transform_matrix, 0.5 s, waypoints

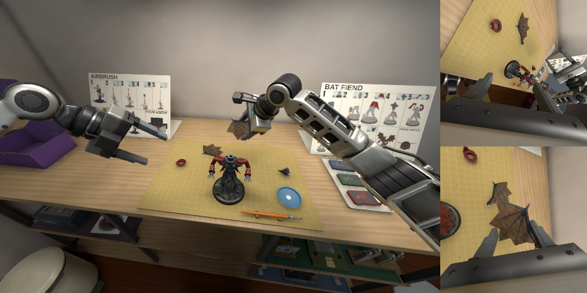R 575 -85 161, 49 31 -82, 85 3 52, 66. L 419 181 197, 23 -66 -71, 24 -67 70, 85. Base. Head 0 40. Camera 125 0 453, 76 0 -64, 0 -100 0
right matrix: -0.183 0.852 0.490 0.575 0.951 0.027 0.307 -0.085 0.248 0.522 -0.816 0.161; gripper: 0.066
left matrix: 0.943 0.239 0.231 0.419 0.332 -0.670 -0.664 0.181 -0.004 0.703 -0.711 0.197; gripper: 0.085
base: 0.000 0.000 0.000
head: 0.001 0.701

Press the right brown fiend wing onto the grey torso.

right matrix: 0.049 0.631 0.774 0.535 0.838 -0.447 0.312 -0.047 0.543 0.634 -0.551 0.200; gripper: 0.056
left matrix: 0.942 0.249 0.224 0.419 0.335 -0.674 -0.659 0.181 -0.013 0.695 -0.718 0.197
